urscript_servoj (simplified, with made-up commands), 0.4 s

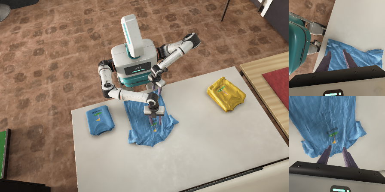R joints 111 2 -96 63 -81 89 -98, 562 16 115, 23 0 -97, 35 93 8, 48. L joints 147 28 -119 123 135 -70 15, 304 100 108, 0 0 -100, 86 51 0, 50. Torso joints 201. Base. Camera 1013 -99 1344, -49 7 -87, 26 96 -7
right: servoj([1.9334, 0.0413, -1.6714, 1.1038, -1.4117, 1.5493, -1.7166])
right: rq_move(159)
left: servoj([2.5608, 0.4882, -2.0719, 2.1553, 2.3490, -1.2264, 0.2595])
left: rq_move(155)
set_torso([0.201])
set_base([0.000, 0.000, 0.0000])

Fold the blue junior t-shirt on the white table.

right: servoj([1.8769, -0.1218, -1.6950, 0.8633, -1.4580, 1.5036, -1.9540])
left: servoj([2.5527, 0.4293, -2.0736, 2.1976, 2.3423, -1.1459, 0.7656])
set_torso([0.200])
